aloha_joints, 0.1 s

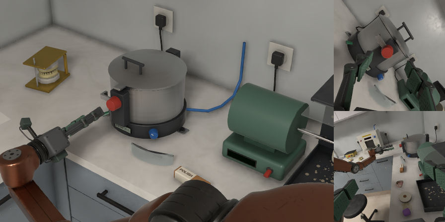R joints 52 54 -44 96 -37 56 -71, 515 -9 362, -12 97 -19, 99 12 -2, 138. L joints 2 41 62 45 -69 70 -58, 421 845 143, 100 -1 0, -1 -77 64, 75. Torso joints 491. Camera -491 -72 1036, 67 48 -56, 59 -81 1
[0.031, 0.719, 1.076, 0.779, -1.207, 1.228, -1.008, 0.54, 0.905, 0.943, -0.765, 1.676, -0.640, 0.975, -1.234, 1.00, 0.491]

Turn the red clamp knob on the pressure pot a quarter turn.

[0.027, 0.716, 1.077, 0.787, -1.210, 1.223, -1.002, 0.54, 0.905, 0.943, -0.765, 1.676, -0.640, 0.975, -1.234, 1.00, 0.491]
